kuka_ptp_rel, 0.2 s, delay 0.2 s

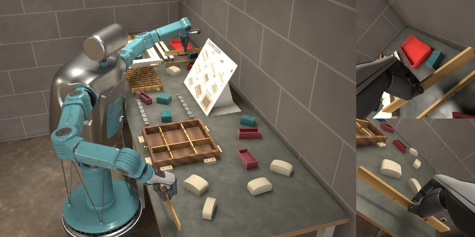R joints 112 76 -90 62 117 -66 -45, 571 -559 92, 7 4 -100, 90 43 8, 0, tips 15 39 124, 17 55 125, 7 44 68. L joints 95 88 -65 54 46 -95 76, 333 812 95, 3 -4 -100, 43 -90 5, 0, tips 15 -39 124, 17 -55 126, 6 -44 68. Torso joints 177. Base. Camera 841 -1465 978, -21 83 -52, 97 23 -2

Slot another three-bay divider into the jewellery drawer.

R: PTP_REL {A1 0.85, A2 0.04, A3 0.20, A4 0.06, A5 -0.48, A6 -0.85, A7 0.47}
R: SET_middle({middle_x 0.0, middle_y 0.0, middle_z -1.4})
L: PTP_REL {A1 1.10, A2 10.39, A3 -1.10, A4 17.94, A5 5.52, A6 2.93, A7 -4.65}
L: GRIP(0.5)
L: SET_middle({middle_x 0.0, middle_y -0.1, middle_z -2.4})
